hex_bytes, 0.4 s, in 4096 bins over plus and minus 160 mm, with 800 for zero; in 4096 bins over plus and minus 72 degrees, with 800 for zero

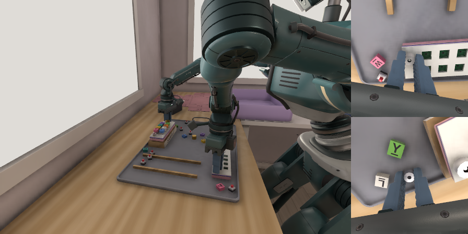R -41 372 949, 0 100 -1, -46 0 -89, 15. L 130 350 522, 0 100 -1, 52 0 85, 14. Base. Camera 390, 0 33 94, 100 0 0

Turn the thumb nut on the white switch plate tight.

800800800800800800EA0801804801807802A14FFF800800800
